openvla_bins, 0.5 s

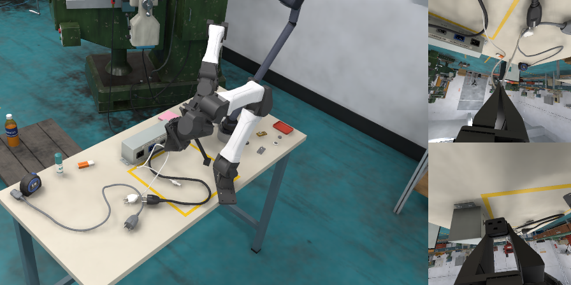R -106 -53 1867, -49 87 0, 81 46 -37, 32. L -159 23 1528, -83 19 53, -38 50 -78, 2. Camera 2039, 13 -78 -61

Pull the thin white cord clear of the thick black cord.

128 128 128 128 128 128 94 115 61 63 147 85 125 0
